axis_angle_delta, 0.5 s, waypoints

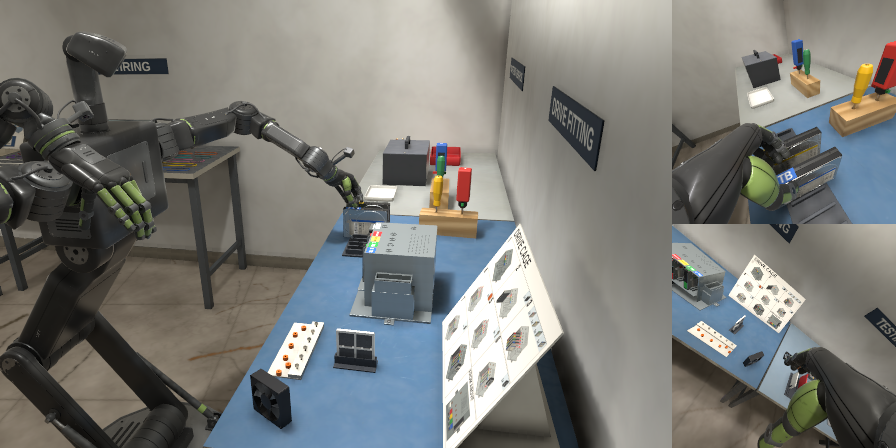R 310 -366 380, 0 0 -100, 100 0 0, 96, tips 15 -12 123, 21 106 124, 4 106 125, -13 107 122, -28 104 102. L 547 517 130, 45 -1 -89, -7 -100 -3, 34, tips 15 -22 124, 21 -71 125, 4 -71 125, -13 -71 122, -28 -73 110. Base. Camera 829 -1040 676, -21 91 -37, 98 21 -3

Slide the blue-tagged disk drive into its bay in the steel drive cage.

right position: 0.1 0.0 0.0; rotation: 0.75 0.66 -0.03 0.1
left position: 2.4 -0.1 -4.5; rotation: -0.77 -0.63 -0.08 0.2; gripper: 3.4; thumb: 0.0 0.0 0.1; index: 0.1 0.0 0.0; middle: 0.0 -0.1 0.0; ring: 0.1 -0.1 0.0; little: 0.0 0.0 0.0
base: 0.0 0.0 0.0
